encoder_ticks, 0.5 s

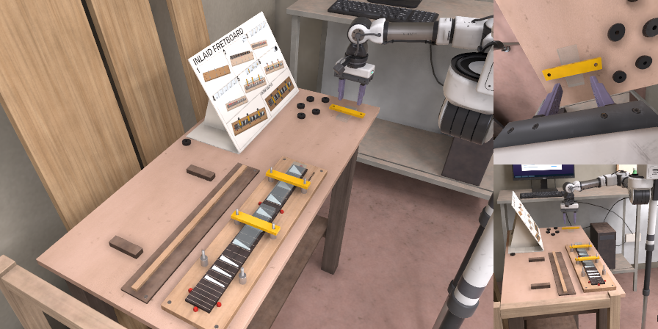R joints 92 96 -95 107 -85 84 -77, 615 -305 52, 0 0 -100, 100 3 0, 53. Torso joints 615. Base. Camera 175 887 753, 46 -64 -62, -82 -57 -2
3100,3145,970,3269,1079,3002,1169,53,615,0,0,2048

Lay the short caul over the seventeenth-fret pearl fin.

3098,3129,956,3267,1055,2992,1169,53,617,0,0,2048
